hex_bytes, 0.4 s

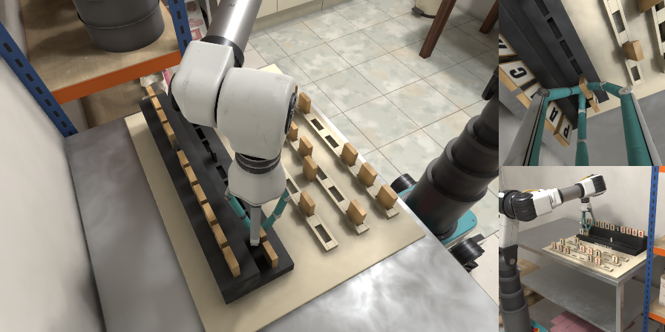R -15 553 252, -5 100 -6, 85 1 -53, 5, tips 0 -4 199, 15 10 200, -4 3 199. Base. Camera 1457, -4 81 58, 100 5 0

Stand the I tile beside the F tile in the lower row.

80280181E800800800F85800800800800800800800800800800800800
